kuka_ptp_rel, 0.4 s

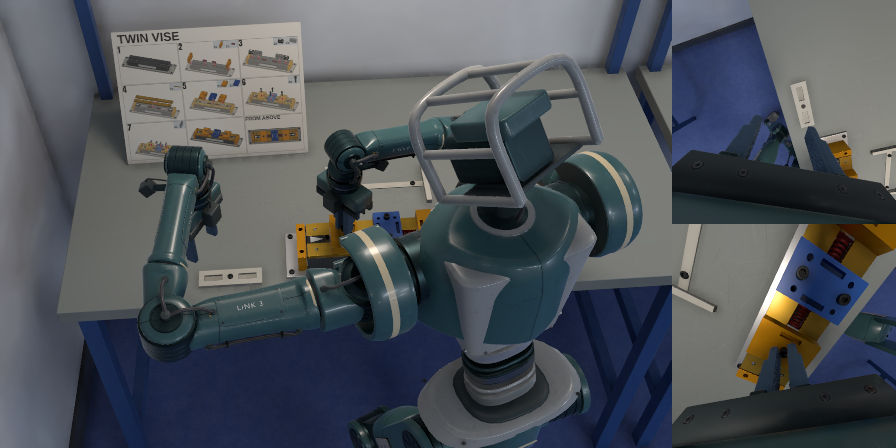R joints 76 -6 -79 87 -104 101 160, 359 122 92, -1 1 -100, -93 -37 1, 12. L joints 106 85 -93 113 -84 101 -111, 363 414 176, 0 0 -100, 66 -75 1, 61. Torso joints 399. Base. Camera -687 597 1409, 60 -26 -75, -41 -91 -1

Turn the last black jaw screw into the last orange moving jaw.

R: PTP_REL {A1 -0.05, A2 -0.13, A3 0.04, A4 -0.15, A5 -0.18, A6 0.07, A7 2.96}
R: GRIP(6.3)
